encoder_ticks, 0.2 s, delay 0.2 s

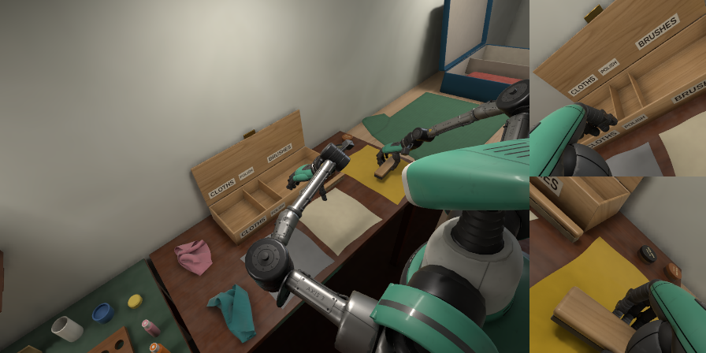R joints 3 116 -40 100 -29 10 139, 422 -546 852, 1 0 -100, 100 -1 1, 36, tips 15 23 124, 21 73 125, 4 74 125, -12 73 122, -28 72 109. L joints 99 13 -78 99 56 -97 80, 492 -75 1038, 0 0 -100, -100 0 0, 96, tips 15 12 123, 21 -106 124, 4 -106 125, -13 -107 122, -28 -104 102. Torso joints 237. Base. Camera 72 438 1692, 60 -47 -65, -71 -69 -15
2085,3371,1595,3184,1723,2166,3628,36,15,23,124,21,73,125,4,74,125,-12,73,122,-28,72,109,3173,2198,1155,3179,2685,942,2964,96,15,12,123,21,-106,124,4,-106,125,-13,-107,122,-28,-104,102,237,0,0,2048

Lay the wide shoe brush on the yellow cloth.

2046,3386,1606,3185,1743,2131,3662,21,15,36,121,21,64,123,4,72,124,-12,71,121,-28,72,109,3173,2198,1155,3179,2685,942,2964,96,15,12,123,21,-106,124,4,-106,125,-13,-107,122,-28,-104,102,237,0,0,2048
